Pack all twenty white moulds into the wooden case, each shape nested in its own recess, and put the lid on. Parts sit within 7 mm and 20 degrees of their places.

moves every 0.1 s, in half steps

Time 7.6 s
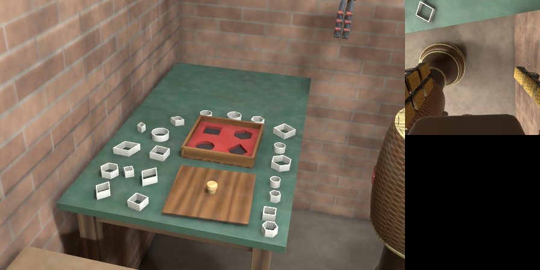C530 R624617633500600500537500593132e658494548

R501496496500500500460
R497500491500500500460
R491506481500500500460
R480518463
R469530445500500500460
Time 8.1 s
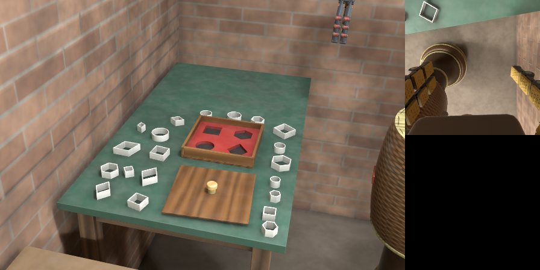C530 R621620628500600500537500593120e657494547

R461538430502500501460
R455544422502500501460
R452546417499500502460
R452548417498500501460
R453548419499500502460
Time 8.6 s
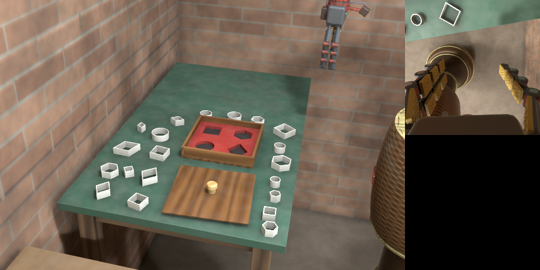C530 R608633607501600500538499593092e653495542

R451546419499500502460
R452546417499500502460
R453548415499498502460
R452548417
R451548419
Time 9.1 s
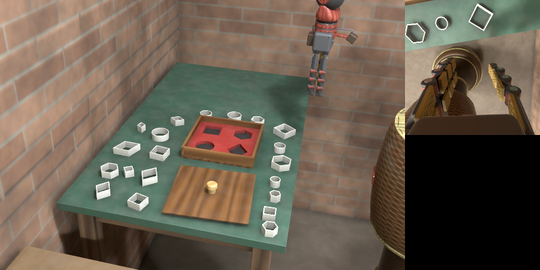C530 R595647585501600501537499593052e645497538

R451546419
R451548419
R451548419
R452548417
R451546419
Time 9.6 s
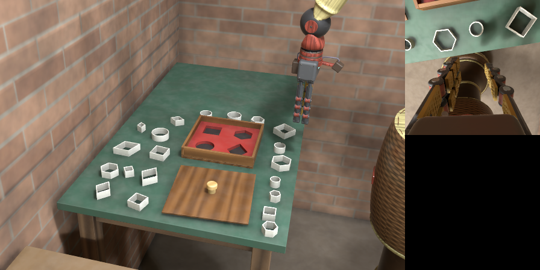C530 R582660563501600501537498593043e632502535

R453548419
R451548420
R451548419
R451546419
R451546420
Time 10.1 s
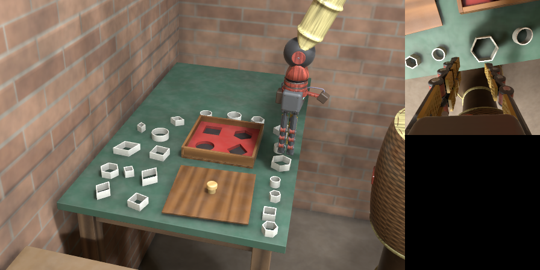C530 R570673543501600501537498593043e616511529

R455542426
R463534437
R470524453
R480514469
R491506483
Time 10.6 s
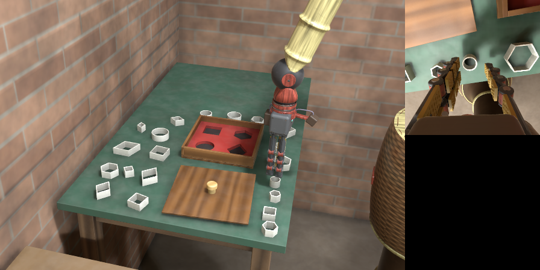C530 R560682527501600501537499593043e606518521

hold
hold
hold
hold
hold
R501494502
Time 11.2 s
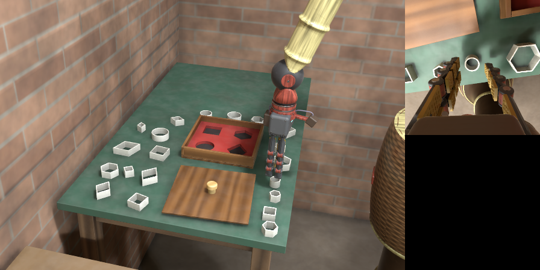C530 R560682526500600500537500593043e605518521

R503494503
hold
hold
R502498501
R502504501
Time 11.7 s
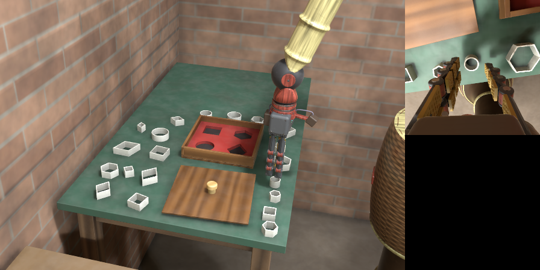C530 R560682527500600500537500593043e606518521

R502514499
R502526499
R504532499
R504528499
R504518499
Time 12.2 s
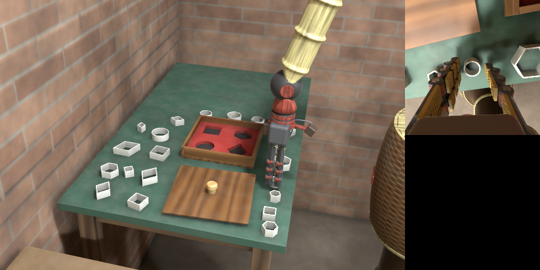C530 R560690526500600500537499593043e601523521

R502506501
hold
hold
R502496501500500500481
hold
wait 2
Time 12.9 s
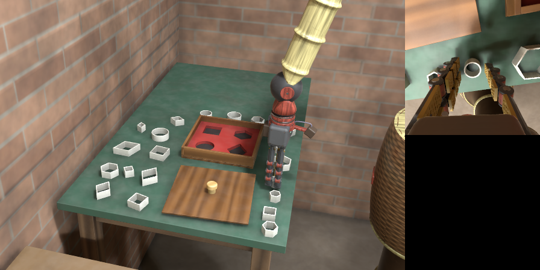C530 R560690526500600501537499593043e600524521

hold
hold
hold
hold
R502496501
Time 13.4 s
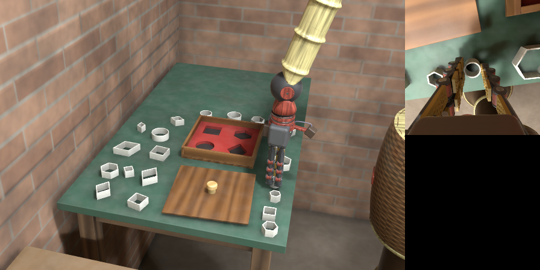C530 R560690526500600501537499593029e600524521

R502484501500502500493
R501468502
R496444507
R487430517
R464442537
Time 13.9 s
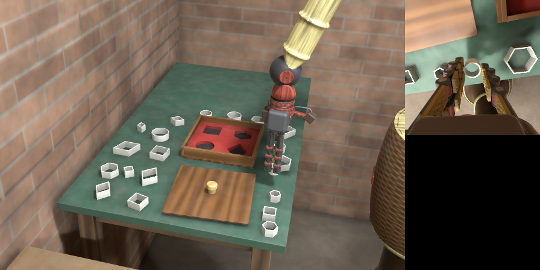C530 R558680528500600501538500593029e606517521

R441464557498500499504
R427482570
R424492573
R426496572
R428496572
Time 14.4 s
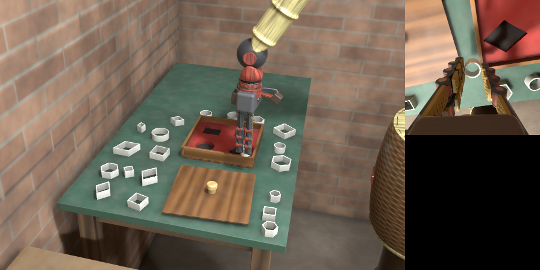C530 R539675545501600499538501593029e600522531

R426496572
R426498572
R426502572
R429504570
R437506563
